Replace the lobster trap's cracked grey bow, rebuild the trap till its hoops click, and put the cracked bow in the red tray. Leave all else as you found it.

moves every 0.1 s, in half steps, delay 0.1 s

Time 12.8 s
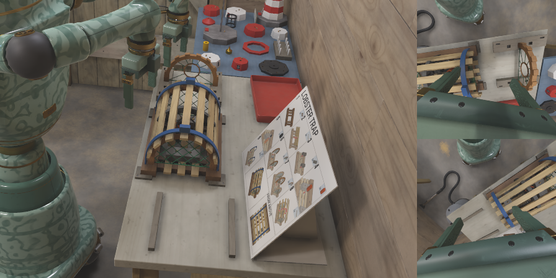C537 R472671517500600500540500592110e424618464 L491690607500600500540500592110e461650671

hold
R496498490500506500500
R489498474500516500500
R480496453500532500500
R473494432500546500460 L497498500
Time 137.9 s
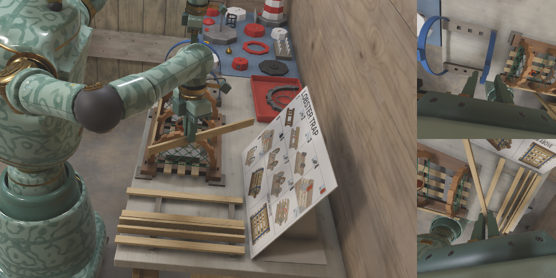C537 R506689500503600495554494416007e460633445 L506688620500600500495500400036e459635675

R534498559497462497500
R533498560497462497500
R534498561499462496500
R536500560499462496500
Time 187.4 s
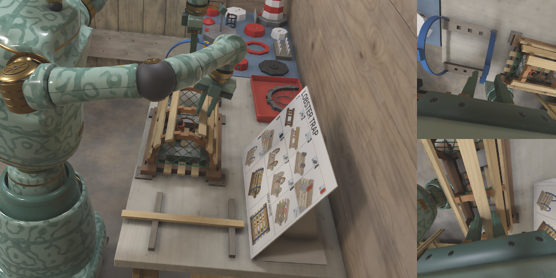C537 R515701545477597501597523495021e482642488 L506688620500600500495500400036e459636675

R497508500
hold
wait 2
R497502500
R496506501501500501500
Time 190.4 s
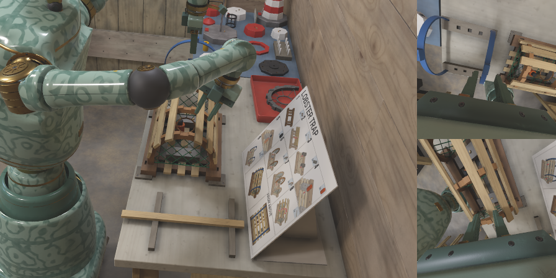C537 R513693531469594511590533470029e479640477 L506688620500600500495500400036e459636675

R477502439496538493500
R476502437496536493507
R477502436496536493500
R477502436493536493500
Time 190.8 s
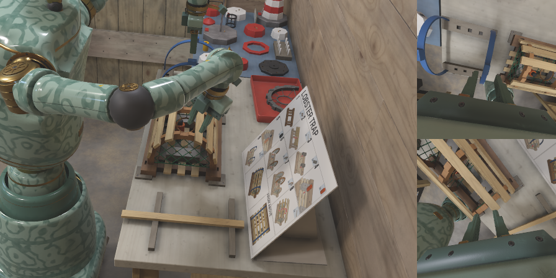C537 R509694518478596515580527446036e472641459 L506688620500600500495500400036e459636675

R477502436492536494500
R477500436492536494500
R477502436493536496500
R476502434493536496500
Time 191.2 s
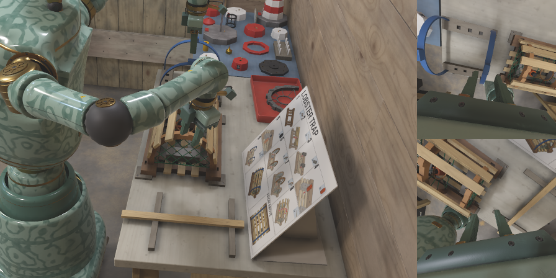C537 R504695505487598515564520426036e463642445 L506688620500600500495500400036e459636675

R474504436492536494500
R476504437490536496500
R479510440490536496500
R480518442492536497500
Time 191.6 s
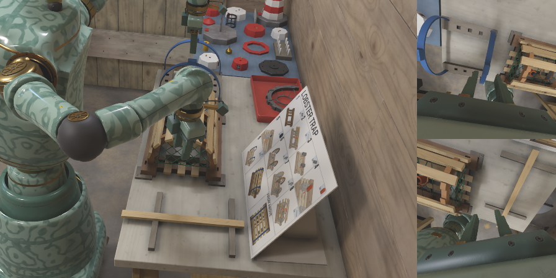C537 R500696491495599512542513410036e452643435 L506688620500600500495500400036e459636675

R481528443490536498500
R483536447490536498500
R484546452490536498500
R485554456490536498500
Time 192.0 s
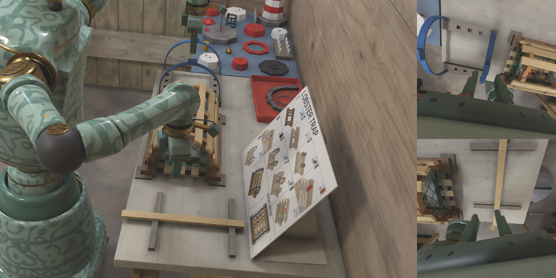C537 R496702480499600507518507402036e443647429 L506688620500600500495500400036e459636675

R488552464492532500500
R491544473493524501500
R495528483494516500500
R497512494
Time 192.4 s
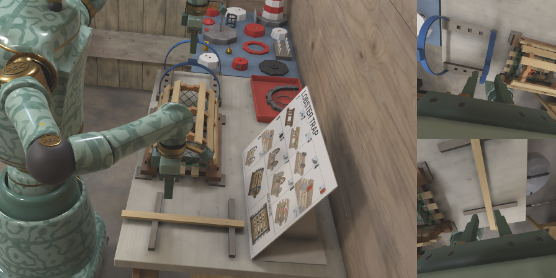C537 R494713473500600501497501400036e439652426 L506688620500600500495500400036e459636675

hold
hold
R500502500500500500496
R500526500
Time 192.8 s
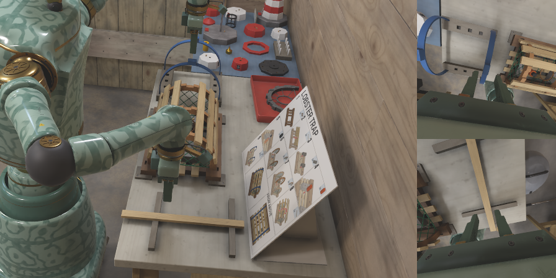C537 R494713473500600500495500400036e439652426 L506688620500600500495500400036e459636675

R500552500
R497572500500498500500
R499578501
R499570501
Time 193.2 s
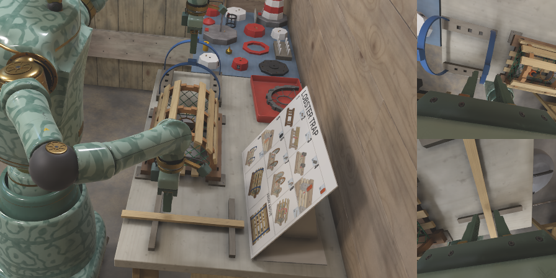C537 R494725473500600500495500400032e440656426 L506688620500600500495500400036e459636675

R500554500e511512506
R499536499e506506503
R499522499
R499510501
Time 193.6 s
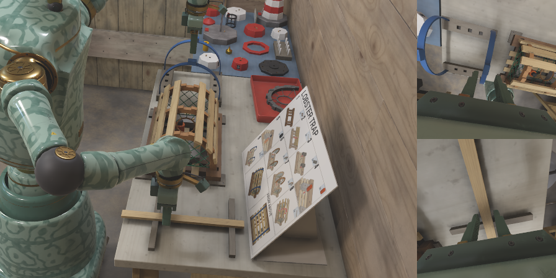C537 R494736473500600500496500400032e442659427 L506688620500600500495500400036e459636675

hold
hold
R500498500500500500468
hold
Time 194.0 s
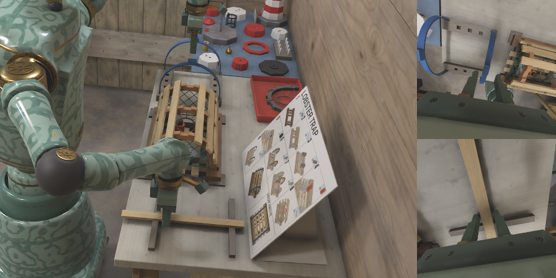C537 R494737473500600500496500400032e442660427 L506688620500600500495500400036e459636675

hold
hold
R497494500
R497474500
R500450500
